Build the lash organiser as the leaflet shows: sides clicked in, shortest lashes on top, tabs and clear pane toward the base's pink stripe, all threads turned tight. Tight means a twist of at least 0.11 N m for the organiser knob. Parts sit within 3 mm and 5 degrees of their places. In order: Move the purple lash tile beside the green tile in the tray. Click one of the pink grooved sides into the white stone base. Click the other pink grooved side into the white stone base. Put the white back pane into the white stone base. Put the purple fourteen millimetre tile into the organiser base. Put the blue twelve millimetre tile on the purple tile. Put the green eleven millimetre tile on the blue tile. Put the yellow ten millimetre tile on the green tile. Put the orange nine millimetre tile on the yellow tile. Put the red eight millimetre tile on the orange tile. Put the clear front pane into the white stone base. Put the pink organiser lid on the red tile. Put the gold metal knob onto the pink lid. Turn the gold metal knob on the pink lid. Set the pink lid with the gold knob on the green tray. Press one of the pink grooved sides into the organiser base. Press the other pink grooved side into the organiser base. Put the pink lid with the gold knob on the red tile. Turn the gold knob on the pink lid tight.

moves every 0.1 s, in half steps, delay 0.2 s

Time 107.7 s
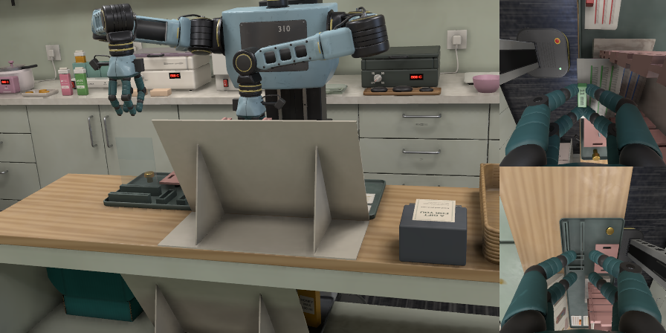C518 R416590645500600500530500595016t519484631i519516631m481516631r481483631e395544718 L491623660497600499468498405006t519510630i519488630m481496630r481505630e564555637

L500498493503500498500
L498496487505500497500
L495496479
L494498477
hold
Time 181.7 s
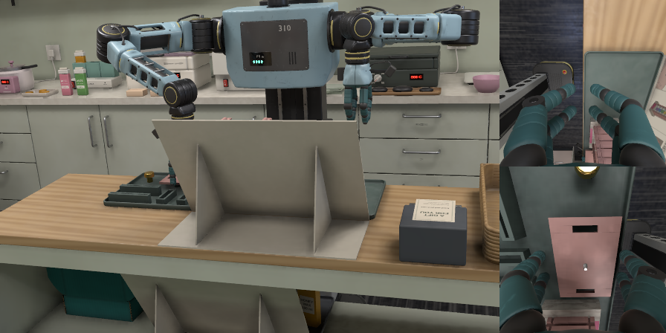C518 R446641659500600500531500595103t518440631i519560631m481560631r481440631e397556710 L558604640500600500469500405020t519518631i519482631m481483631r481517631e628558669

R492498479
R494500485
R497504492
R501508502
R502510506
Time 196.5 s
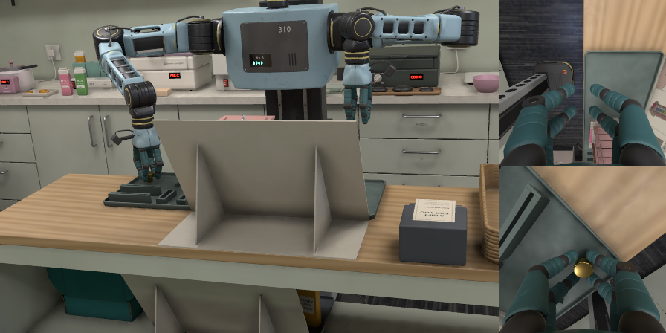C518 R419641670500600500455500589006t518488631i519510631m481510631r481490631e390559735 L558604640500600500469500405020t519518631i519482631m481483631r481517631e628558669

Rt500505500m500495500r500500499
Rt500505500r500499500
Rt500506497i500489495m500490495r500510495
Rt500516490i500472484m500473483r500528484
Rt500526482i500459469m500461468r500541469
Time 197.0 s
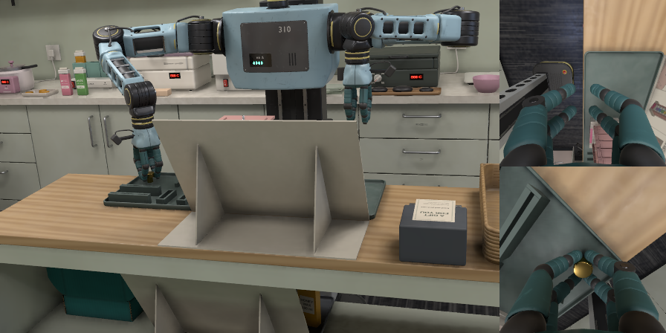C518 R419641670500600500455500589002t519493632i519511632m481507632r481491631e390559735 L558604640500600500469500405020t519518631i519482631m481483631r481517631e628558669

Rt499527481i500460466m500459464r500541465
R503488500
R506468501
R514448495500492500500
R529440489500478500500
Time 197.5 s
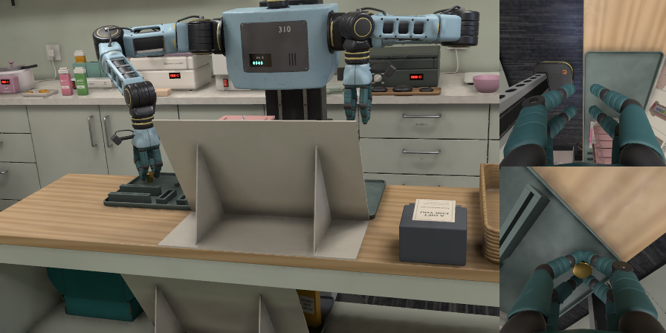C518 R419641669500600500455500589000t519496629i519505630m481505631r481495630e390559735 L558604640500600500469500405020t519518631i519482631m481483631r481517631e628558669

R542438483500466500500
R553440477500458500500
R557442477500456500500
R559444475500454500500e511474450
R559444475500454500500e514470448
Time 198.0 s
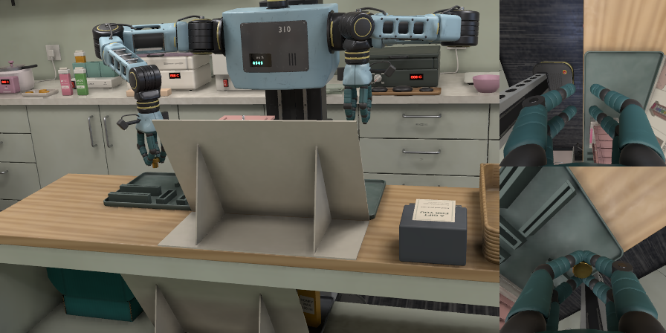C518 R426628666500600500438500579000t519496629i519505630m481505631r481495630e390555731 L558604640500600500469500405020t519518631i519482631m481483631r481517631e628558669

R559444475502454499500
R560444477502454499500
R559444475500454500500
R559444475500454500500
R559444475499454498500
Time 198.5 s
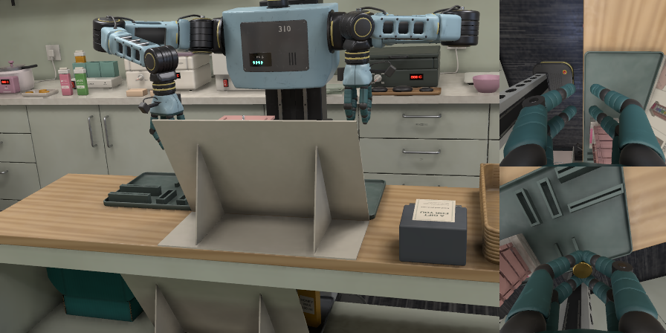C518 R439616660500600500415499553000t519496629i519505630m481505631r481495630e394549719 L558604640500600500469500405020t519518631i519482631m481483631r481517631e628558669

R559442475499456498500
R559442475499456498500
R558444478500456500500
R560444477500454500500e537470452
R559446475500454500500e539468455
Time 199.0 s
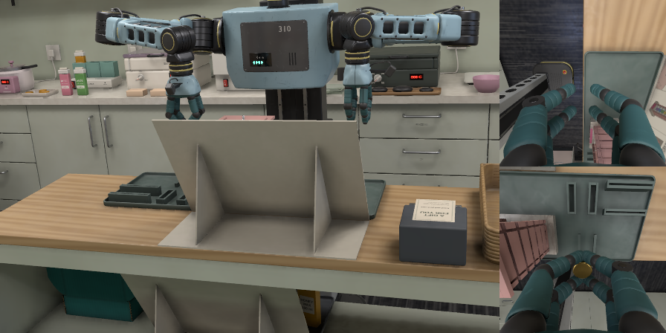C518 R452604654500600500402500521000t519496629i519505630m481505631r481495630e400544709 L558604640500600500469500405020t519518631i519482631m481483631r481517631e628558669

R559448475499454498500
R560454477500454497500
R561462476499454498500
R566470475500454500500
R566478475500454500500
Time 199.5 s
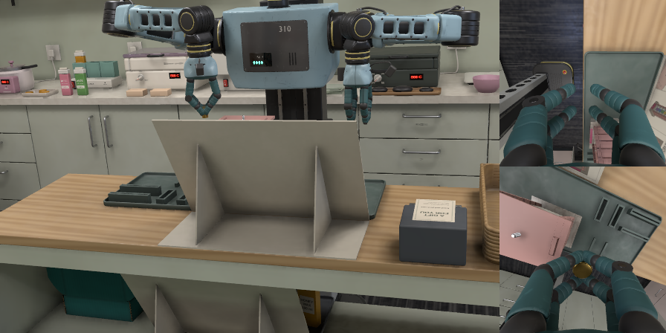C518 R465593649500600500401500486000t519496629i519505630m481505631r481495630e409538699 L558604640500600500469500405020t519518631i519482631m481483631r481517631e628558669

R569486476500456500500
R570496474499456498500
R567502477499458498500
R559506480499464498500
R542506487499474498500
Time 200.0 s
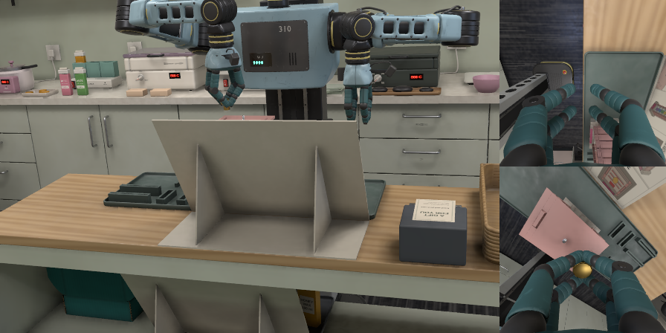C518 R480589642499600501411500454000t519496629i519505630m481505631r481495630e421538688 L558604640500600500469500405020t519518631i519482631m481483631r481517631e628558669

hold
hold
hold
hold
hold
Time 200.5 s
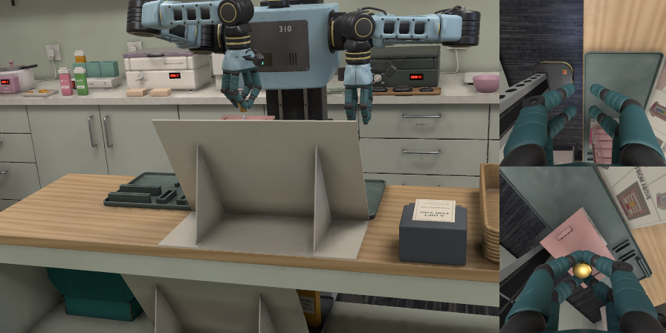C518 R487590640500600501419500442000t519496629i519505630m481505631r481495630e425538685 L558604640500600500469500405020t519518631i519482631m481483631r481517631e628558669

hold
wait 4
R495498503
hold
hold
R500500503
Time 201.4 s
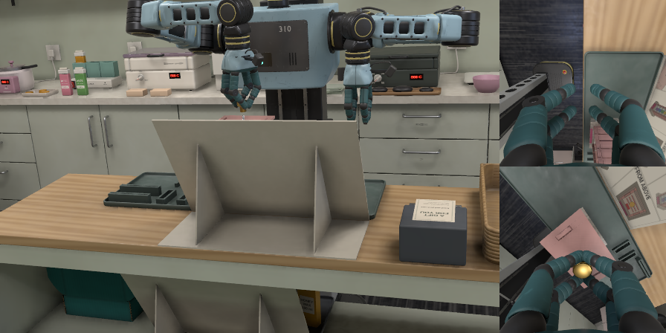C518 R486590640500600500419500442000t519496629i519505630m481505631r481495630e425538686 L558604640500600500469500405020t519518631i519482631m481483631r481517631e628558669

hold
hold
R500502503
R501504504
R501506504
